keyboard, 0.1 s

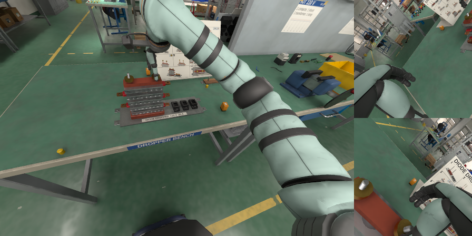R -65 220 399, 0 100 0, -29 0 96, 63, tips 9 -1 104, 20 74 105, 5 75 105. L -448 76 108, 0 100 0, 9 0 -100, 72, tips 12 3 105, 21 -82 105, 5 -82 105. Base. Camera 397, 7 76 65, 100 -9 0

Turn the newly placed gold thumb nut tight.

R> a3 w5 x5 thumb 1 1 1 L> x1
